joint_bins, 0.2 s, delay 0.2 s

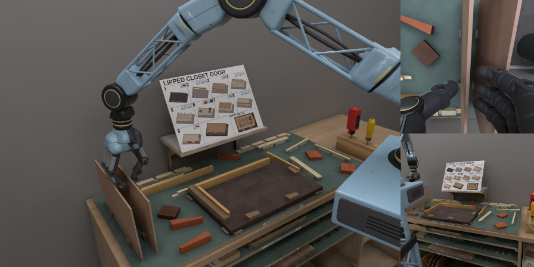R joints -18 53 6 77 -3 47 -51, 812 316 1060, 2 6 -100, 26 96 6, 27, tips 0 -27 176, 30 24 178, 0 24 178, -30 24 178. Torso joints 699. Base. Camera -25 807 1610, 64 -65 -40, -72 -69 -5

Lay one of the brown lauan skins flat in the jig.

128 128 128 128 128 128 128 31 128 128 128 128 127 128 128 127 128 128 127 128 128 128 128 128
